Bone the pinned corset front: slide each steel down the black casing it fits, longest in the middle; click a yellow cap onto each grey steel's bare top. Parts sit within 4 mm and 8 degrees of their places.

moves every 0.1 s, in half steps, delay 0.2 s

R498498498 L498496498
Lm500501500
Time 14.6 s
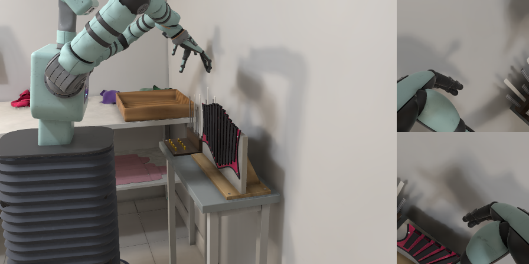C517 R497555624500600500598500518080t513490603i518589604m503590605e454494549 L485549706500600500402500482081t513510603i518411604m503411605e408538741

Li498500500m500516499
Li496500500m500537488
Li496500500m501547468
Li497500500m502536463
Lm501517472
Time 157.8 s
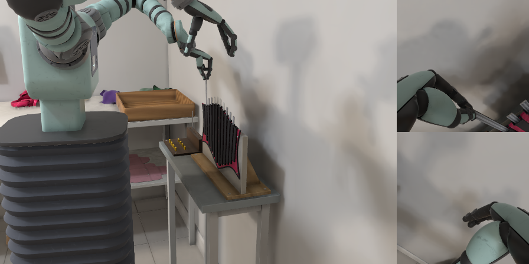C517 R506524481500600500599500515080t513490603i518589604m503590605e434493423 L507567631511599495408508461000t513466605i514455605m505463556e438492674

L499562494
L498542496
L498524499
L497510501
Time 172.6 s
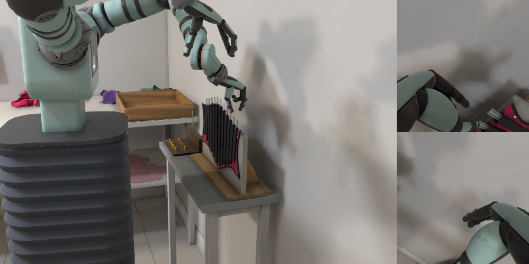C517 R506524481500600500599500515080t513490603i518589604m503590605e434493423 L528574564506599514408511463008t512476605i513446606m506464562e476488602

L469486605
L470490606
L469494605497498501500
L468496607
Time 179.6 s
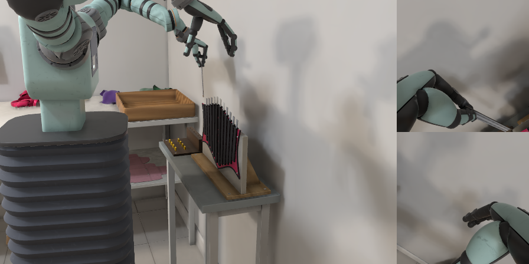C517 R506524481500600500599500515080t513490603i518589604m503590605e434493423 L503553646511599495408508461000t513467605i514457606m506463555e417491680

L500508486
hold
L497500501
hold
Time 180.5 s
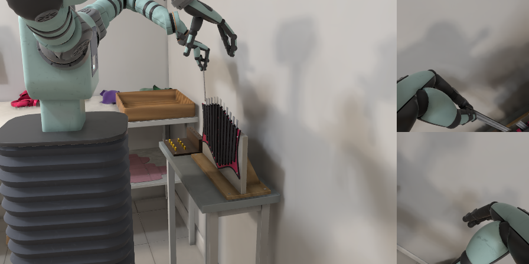C517 R506524481500600500599500515080t513490603i518589604m503590605e434494423 L504556639512599492408508460000t513467605i514457606m506463555e423490679

L498514499
L499518497
L499514497
L498510499
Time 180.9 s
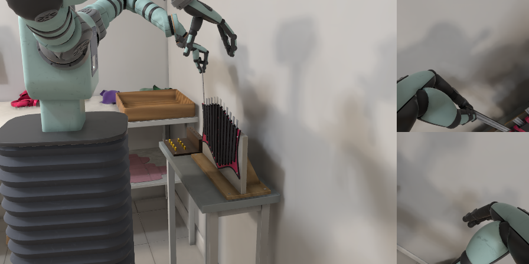C517 R506524481500600500599500515080t513490603i518589604m503590605e434494423 L504559639511599492408508460000t513467605i514457606m506463555e425491679

L496504499
hold
hold
hold
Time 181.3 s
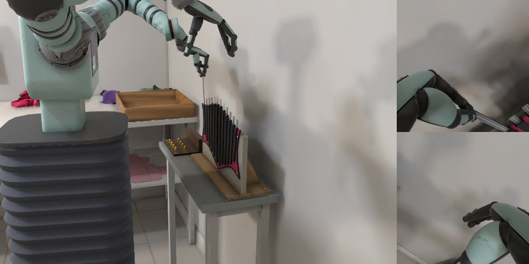C517 R506524481500600500599500515080t513490603i518589604m503590605e434494423 L504561638512599492408508460000t513467605i514457606m506463555e425492679

L503508499
L506520499
L504534498
L502546497
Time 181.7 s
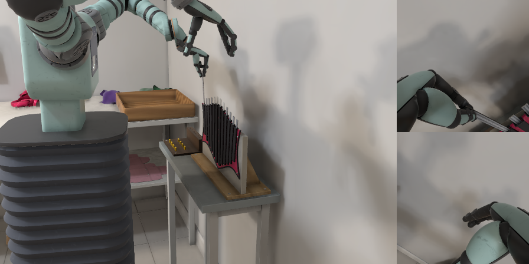C517 R506524481500600500599500515080t513490603i518589604m503590605e434494423 L504563638511599492408507460000t513467605i514457606m506463555e427493679

L502562494e536522493
L501572491501500498500
L500566493
L499550494
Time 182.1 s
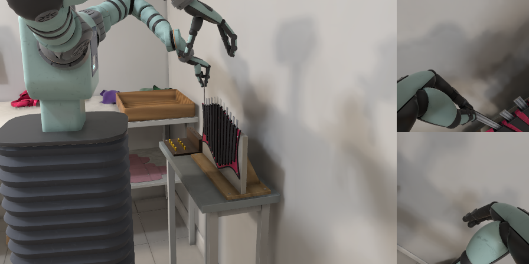C517 R506524481500600500599500515080t513490603i518589604m503590605e434494423 L505575637511599493408507460000t513467605i514457606m506463555e435498678

L499534497
L500520500
L500508500
L500502500t502492497i501504498
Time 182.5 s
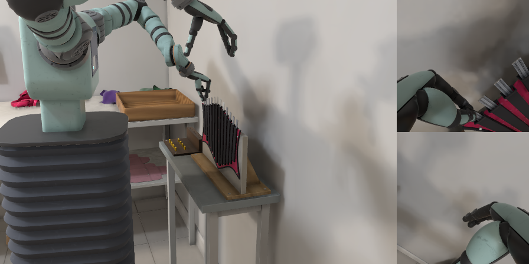C517 R506524481500600500599500515080t513490603i518589604m503590605e434494423 L506586636512599493409508460000t513467605i514457605m506463555e439503677

hold
hold
Lt501494498i500502499
Lt500497500i500501500
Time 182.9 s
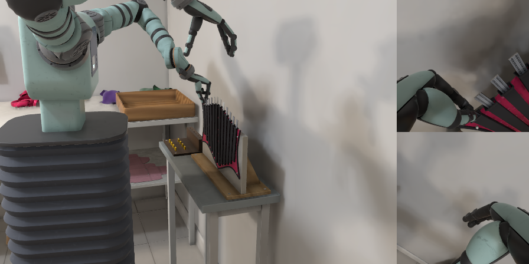C517 R506524481500600500599500515080t513490603i518589604m503590605e434494423 L506587636512599493409508460000t513468605i515458605m506463555e439504677

Lt500499500i500499500
Lt500501500i500498501
Li500497501
Lt500502500i499496501
Lt500505499i499492500m500500501
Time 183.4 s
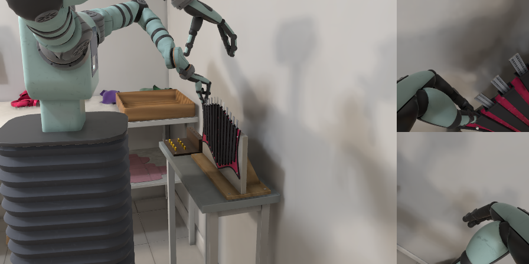C517 R506524481500600500599500515080t513490603i518589604m503590605e434494423 L506587636512599493409508460000t513470606i515458605m506463555e439504677

Lt500511499i498487500m500501504
Lt500507499i499490499m500500505
Lt500503500m500500502
Lm500500502
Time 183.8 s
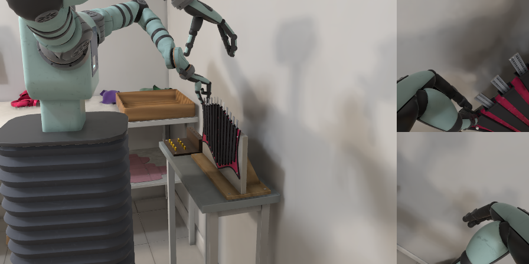C517 R506524481500600500599500515080t513490603i518589604m503590605e434494423 L506587636512599493409508460008t513476605i513448606m506463558e439504677

Lm500500502
L497494501
L497486501
L496474502m500500501
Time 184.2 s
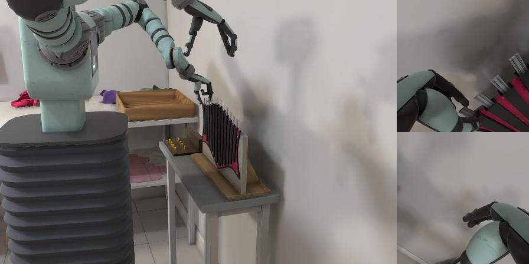C517 R506524481500600500599500515080t513490603i518589604m503590605e434494423 L506587636512599493409508460011t513477605i513444605m506463561e439504677

L494458505
L489450509
L476460517502502501500
L461476524503502502500e456482511
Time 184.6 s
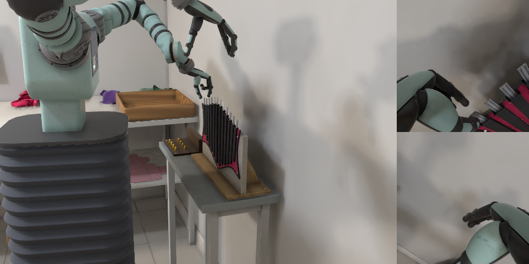C517 R506524481500600500599500515080t513490603i518589604m503590605e434494423 L505579637512599493409508460011t513477605i513444605m506463562e434499678

L444490535506502502500
L430502544508504503500
L424516547508504503500
L425530545508504503500
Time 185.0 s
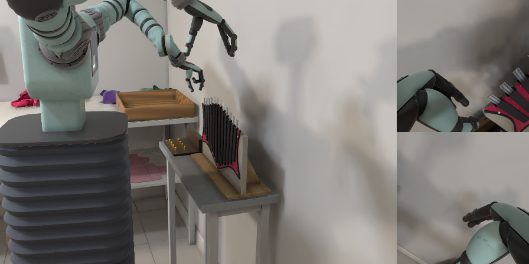C517 R506524481500600500599500515080t513490603i518589604m503590605e434493423 L494577645511599497408509463011t513477605i513444605m506463562e420497682

L436550541508502503500
L447566531506502502500
L462580523504502501500
L475590515
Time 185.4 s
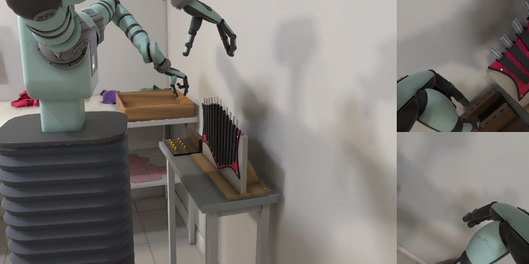C517 R506524481500600500599500515080t513490603i518589604m503590605e434493423 L481585653509600502407509465011t513477605i513444605m506463562e410500684

L487594508502500501500e560542500
L496596502
L498594499
L498592499e538576495
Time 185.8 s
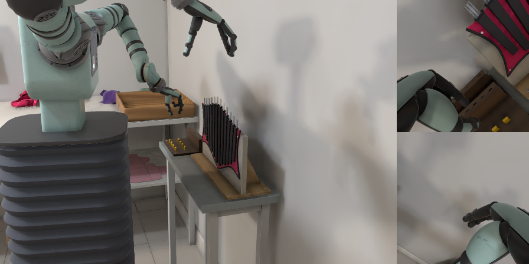C517 R506524481500600500599500515080t513490603i518589604m503590605e434494423 L476609656509600503406509466011t513477605i513444605m506463562e421511684

L497586501
L496574499
L496554499
L498530499
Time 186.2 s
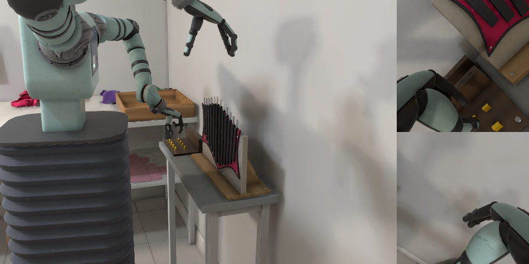C517 R506524481500600500599500515080t513490603i518589604m503590605e434493423 L476629656508600503406509466011t513477605i513444605m506463562e428526683

L500512500
hold
L498496499
hold
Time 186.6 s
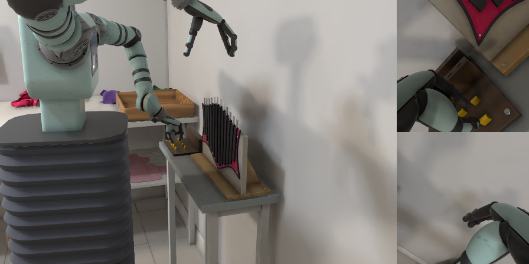C517 R506524481500600500599500515080t513490603i518589604m503590605e434493423 L476633656509600503406509466011t513477605i513444605m506463562e429530682

L498498499
L497506501
L497514501
L500522500
L498526499
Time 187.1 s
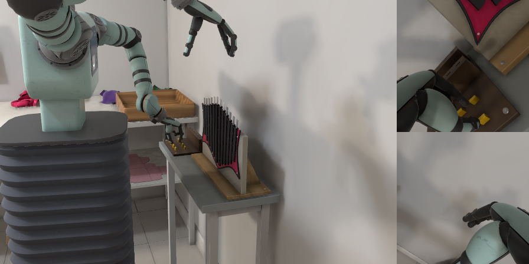C517 R506524481500600500599500515080t513490603i518589604m503590605e434493423 L476635656509600503406509466011t513477605i513444605m506463562e429531682

L497524501
L497516501e494520498
L498508499
hold
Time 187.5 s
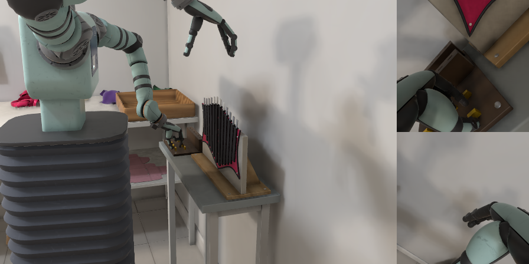C517 R506524481500600500599500515080t513490603i518589604m503590605e434493423 L476641656509600503406509466011t513477605i513444605m506463562e430537680

hold
Lt500496500i499502500
Lt500494500i500504500
Lt500494500i500505500
Lt500494500i500505500
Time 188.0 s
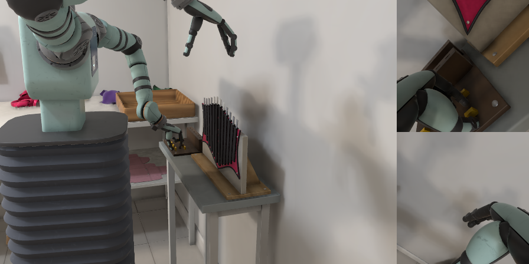C517 R506524481500600500599500515080t513490603i518589604m503590605e434494423 L476641656509600503406509466008t512475605i513446605m506463562e429537680

Lt500494500i500505500
Lt500494500i501505500
Lt500499499i501505500
Lt500500499i501505500
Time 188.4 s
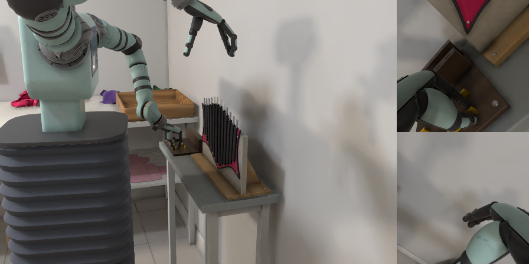C517 R506524481500600500599500515080t513490603i518589604m503590605e434494423 L476641656509600503406509466000t512470605i513451606m506463562e429537680

Li500505500
Lt500492498i500503498
L497494501t501490498i501504498m500500498
L497484501t501490498m500500497
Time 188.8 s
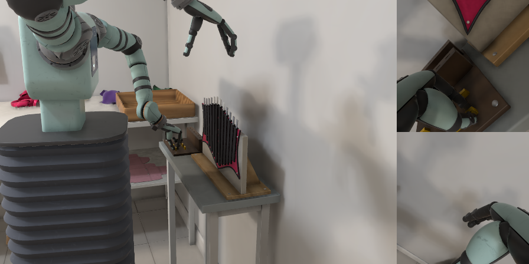C517 R506524481500600500599500515080t513490603i518589604m503590605e434494423 L476641656509600503406509466000t512470605i514455606m506463562e429537680

L498468499i501505498
L499440497m500500497
L498416499t501494498
L499402497e475426515
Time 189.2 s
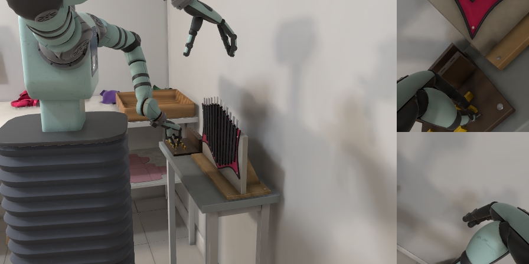C517 R506524481500600500599500515080t513490603i518589604m503590605e434494423 L476636656509600503406509466000t512467605i514453606m506463559e428535681

L503394492m500500498e472420512
Re500500500 L505392486e468426507
L509392480
L515394471
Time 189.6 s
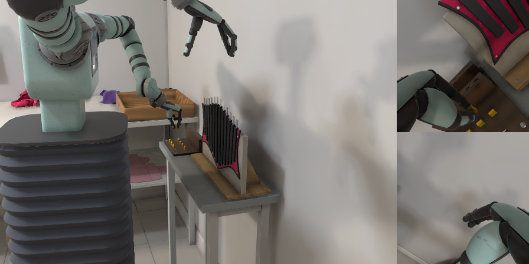C517 R506524481500600500599500515080t513490603i518589604m503590605e434494423 L477615655509600504406509466000t512467605i514453606m506463557e423520685

L519398462502500501500
L523406453
L530412443502502501500
L535422435e550476484
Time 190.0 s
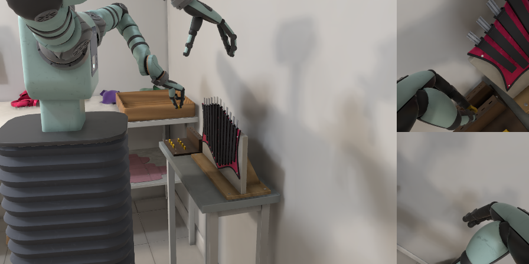C517 R506524481500600500599500515080t513490603i518589604m503590605e434494423 L481590646508600504406509466000t512467605i514453606m506463556e417506684

L540434425502500501500e579474474
L542444417503500502500e594482466
L545454414e601486453
L545466410503500499500
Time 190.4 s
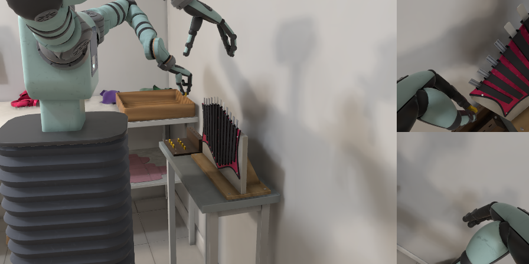C517 R506524481500600500599500514080t513490603i518589604m503590605e434494423 L490576631507600506406509467000t512467605i514453606m506463556e433501679

L546474408503500499500
L546482405503500499500
L547488404503500499500
L548492406502500501500
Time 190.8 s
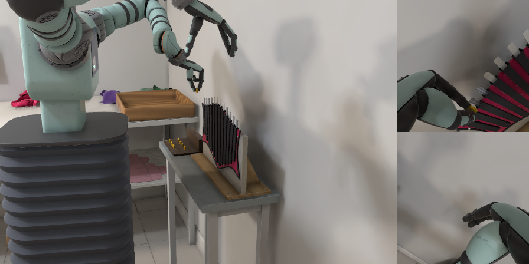C517 R506524481500600500599500515080t513490603i518589604m503590605e434494423 L501570610507599508406509467000t512467605i514453606m506463556e455498664

L548496406502500501500
L548498406503500499500
L548498409503502499500
L548500409
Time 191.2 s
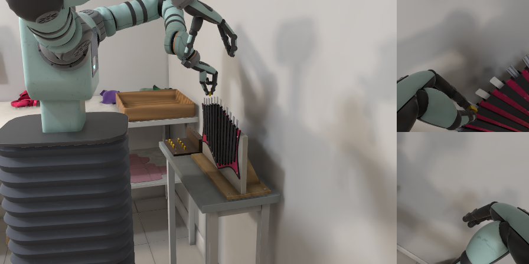C517 R506524481500600500599500515080t513490603i518589604m503590605e434494423 L510570592506599511406509466000t512467605i514453606m506463556e468498649

L548502409501500498500
L548506409501500498500
L546512413501502498500
L538520427501502498500
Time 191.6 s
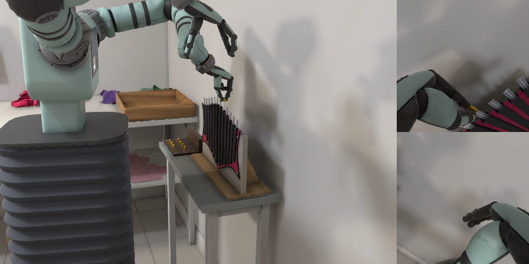C517 R506524481500600500599500515080t513490603i518589604m503590605e434494423 L523571568504599513406509466000t512467605i514453606m506463556e479502622

L529526447
L517526475
L505522496
L499512504
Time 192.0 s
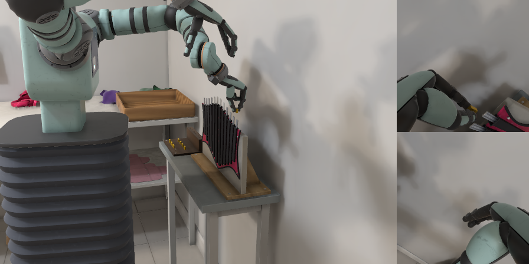C517 R506524481500600500599500515080t513490603i518589604m503590605e434494423 L530577555504599514406509467000t512467605i514453606m506463556e481509608

hold
hold
hold
hold
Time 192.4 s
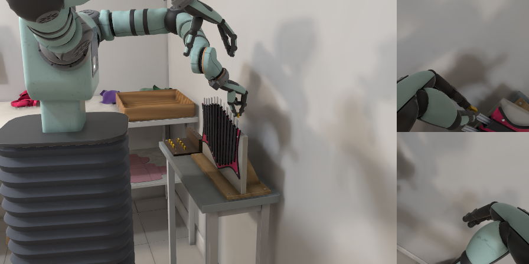C517 R506524481500600500599500515080t513490603i518589604m503590605e434494423 L530578556505599514406509467000t512467605i514453606m506463556e481511608

L498498503
L498498506
L498498506
hold
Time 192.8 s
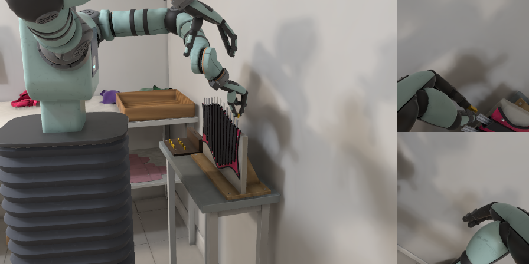C517 R506524481500600500599500515080t513490603i518589604m503590605e434494423 L530579556505599514406509467000t512467605i514453606m506463556e481511609

hold
hold
L497504501
L494510501
L496512502
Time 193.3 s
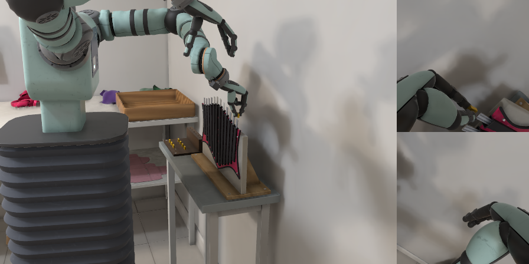C517 R506524481500600500599500515080t513490603i518589604m503590605e434494423 L530579556505599514406509467000t512467605i514453606m506463556e481511609

L498510503
hold
hold
hold
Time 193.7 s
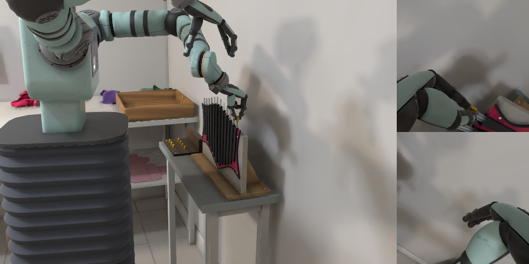C517 R506524481500600500599500515080t513490603i518589604m503590605e434494423 L530582556505599514406509467000t513468605i514454605m506463556e482513609

hold
hold
L497496501
hold
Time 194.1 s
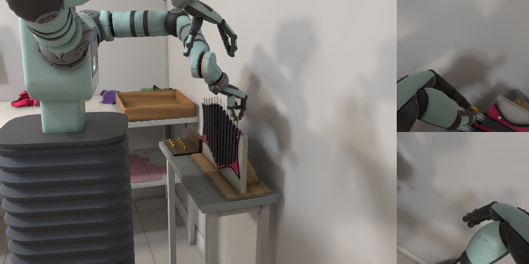C517 R506524481500600500599500515080t513490603i518589604m503590605e434494423 L530582556505599514406509467000t513467605i514454605m506463556e482513609

hold
hold
L496502502t501491497i501510496
L496506502t502481492i503520491
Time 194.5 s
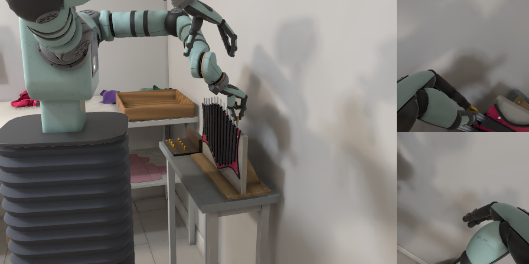C517 R506524481500600500599500515080t513490603i518589604m503590605e434494423 L530582556505599514406509467000t513467605i514454605m506463556e482513608

L496506502t504470485i506529483m500500499
L498504503t505467481i507531479m500500498
L498506503i506531479
L498510503m500499498
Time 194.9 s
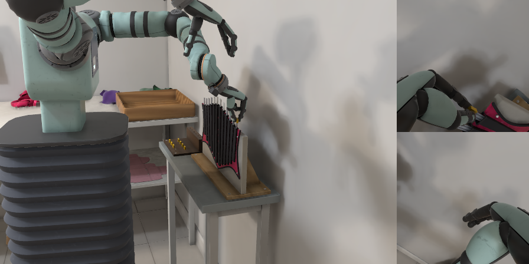C517 R506524481500600500599500515080t513490603i518589604m503590605e434494423 L530583556505599513406509467000t511466604i514455605m506463555e482514608

L498512503t507468482i506530480
L497514505502500501500t508468482
hold
L499510504t507468481m500500499
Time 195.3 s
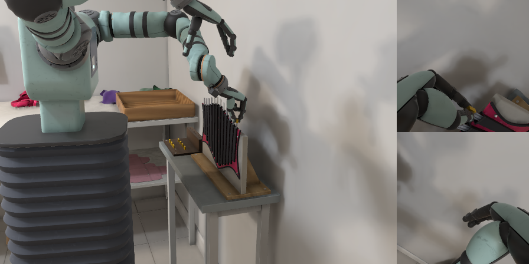C517 R506524481500600500599500515080t513490603i518589604m503590605e434494423 L530584556506599514406510467000t510465604i514455605m506462553e482514608

L499502504
L498494503
L499494502
L499494502
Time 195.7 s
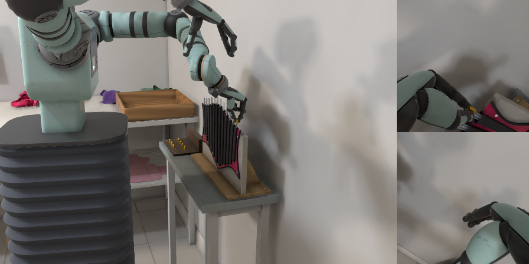C517 R506524481500600500599500515080t513490603i518589604m503590605e434494423 L530584556505599514406509467000t510466604i514455605m506462553e482514608

hold
hold
L499492502t507470483i506528483
L499486502t506477489i504521489
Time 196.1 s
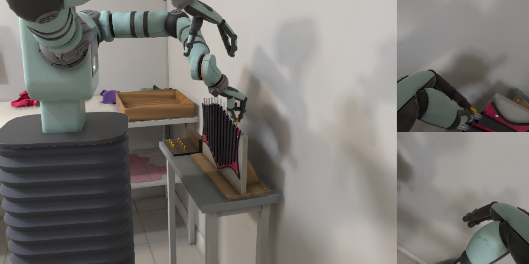C517 R506524481500600500599500515080t513490603i518589604m503590605e434494423 L530583556505599514406509467000t510466604i514455605m506462553e482514608

L499478502t505481492i503517492
L498474499t504484494i502513494
L498474499t503487496i502511496
L498478499t503488496i502509496
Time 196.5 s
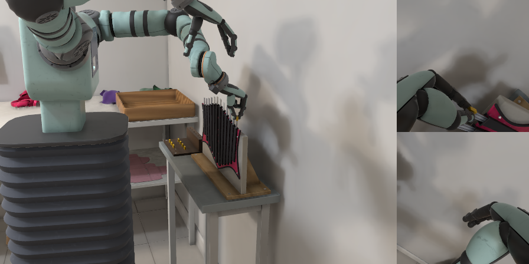C517 R506524481500600500599500515080t513490603i518589604m503590605e434494423 L530580556505599514406509467000t510467604i514455605m506462553e481512608

L499486502t503490497i502508497
Li501508497
Lt502492497
Li500507498m500500501
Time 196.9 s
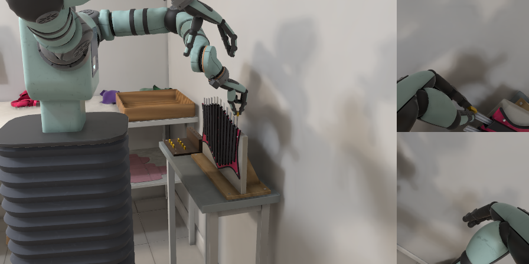C517 R506524481500600500599500515080t513490603i518589604m503590605e434494423 L530577555505599514406509467000t511467605i514454605m506462553e481510608

hold
L496504502t501493498i501507498
L498510503m500501501
L498518503m500501501
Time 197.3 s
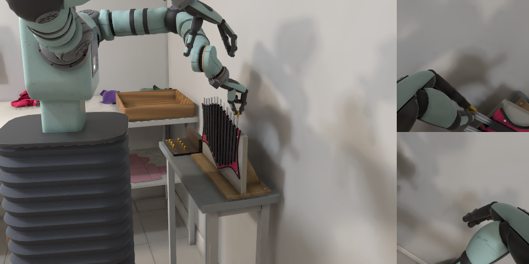C517 R506524481500600500599500515080t513490603i518589604m503590605e434494423 L530578555505599514406509467000t511467604i513453606m506462553e481510608

L497522505
L497518505i501506498m500500501
L498512503t501495498i501505498
L498506503t500498500i500502500
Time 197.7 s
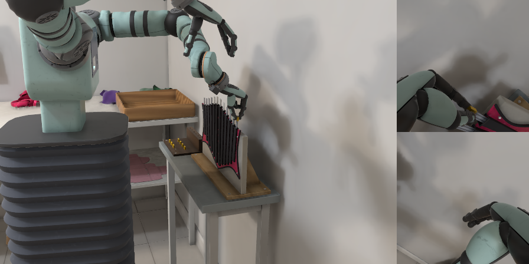C517 R506524481500600500599500515080t513490603i518589604m503590605e434494423 L530582556505599514406509467000t511467605i513454606m506463554e482513608

Lt500501500i500499500m500500499
Lt500501500i500499500
Lt500502500i500498500
Lt500502500i499497500
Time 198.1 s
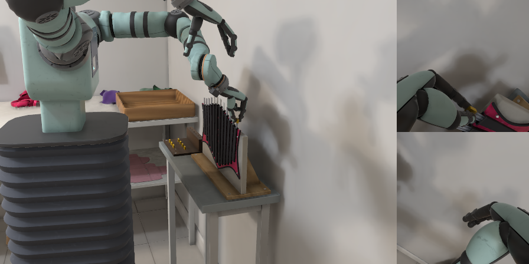C517 R506524481500600500599500515080t513490603i518589604m503590605e434494423 L530583556505599514406509467000t511469605i513453606m506463554e482514608

L499498502t500506500i499494500m500500501
Lt501508499i499493499m500501504
Lt502506500
Li500497500m500502504
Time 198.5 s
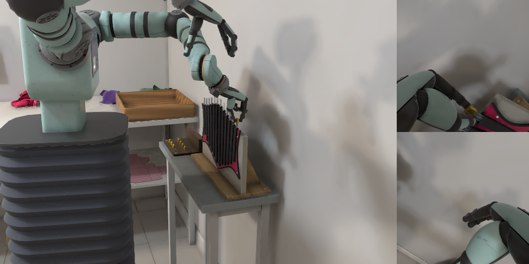C517 R506524481500600500599500515080t513490603i518589604m503590605e434494423 L530584556505599514406509467006t511474605i513448606m506463555e482514608

Lt501501500m500501503
Lm499500502
L496494502m499500502
L497484501
L498472499m500500502
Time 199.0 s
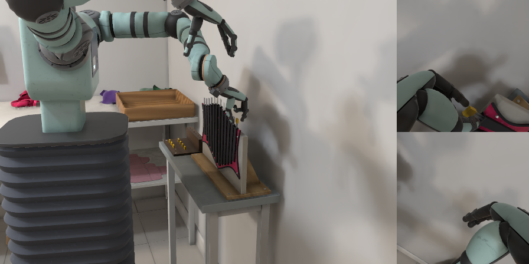C517 R506524481500600500599500515080t513490603i518589604m503590605e434494423 L530584556505599514406509467010t512477605i513444606m505465560e482514608

L496460502m500499501
L492452512m500499501
L482456536498500499500m500499501
L472462561m500499501
